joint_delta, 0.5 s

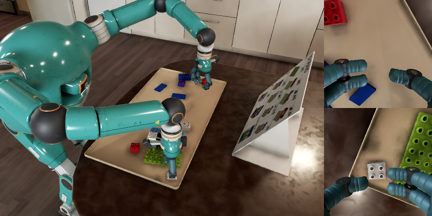R joints 121 51 -88 75 100 -82 -71, 619 -137 44, 0 -1 -100, -51 86 -1, 24, tips 0 -21 129, 12 20 130, -12 20 131. L joints 128 83 -105 92 -74 75 -6, 557 343 56, -1 1 -100, 78 -62 -1, 28, tips 0 23 129, 12 -22 131, -12 -21 131. Torso joints 327. Base. Camera 832 -648 722, -34 71 -62, 90 43 0

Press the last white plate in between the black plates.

R500499500499500500500501t500501500i500500499m500500500 L486579470449510490457501i500500500m500500500 B500500500
